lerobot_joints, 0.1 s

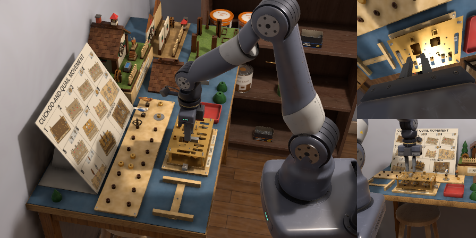R joints 31 30 103 0 47 -17, 385 -195 102, -1 0 -100, -23 -97 0, 24. Torso joints 532. Camera 461 956 1160, -3 -76 -65, -100 3 0
{"j1.pos": 30.9, "j2.pos": 29.9, "j3.pos": 103.4, "j4.pos": -0.4, "j5.pos": 46.9, "j6.pos": -17.0, "grip.pos": 21, "t1.pos": 532.0}

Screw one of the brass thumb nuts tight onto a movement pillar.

{"j1.pos": 27.5, "j2.pos": 33.7, "j3.pos": 96.2, "j4.pos": -0.3, "j5.pos": 50.4, "j6.pos": -13.7, "grip.pos": 21, "t1.pos": 532.0}
